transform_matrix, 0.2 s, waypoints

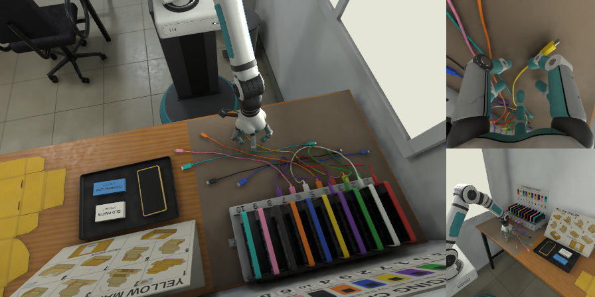R 616 162 843, 18 9 -98, -18 98 5, 61, tips 0 -39 147, 35 -15 146, 23 31 146, -23 31 147, -37 -12 146. Base. Camera 953 3 1599, -38 6 -92, 20 98 -2
matrix: -0.967 -0.183 0.179 0.616 -0.169 0.982 0.087 0.162 -0.192 0.054 -0.980 0.843; gripper: 0.061; thumb: 0.000 -0.039 0.147; index: 0.035 -0.015 0.146; middle: 0.023 0.031 0.146; ring: -0.023 0.031 0.147; little: -0.037 -0.012 0.146
base: 0.000 0.000 0.000

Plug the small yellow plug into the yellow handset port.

matrix: -0.966 -0.178 0.186 0.614 -0.163 0.982 0.095 0.166 -0.199 0.062 -0.978 0.839; thumb: 0.000 -0.038 0.147; index: 0.046 -0.007 0.148
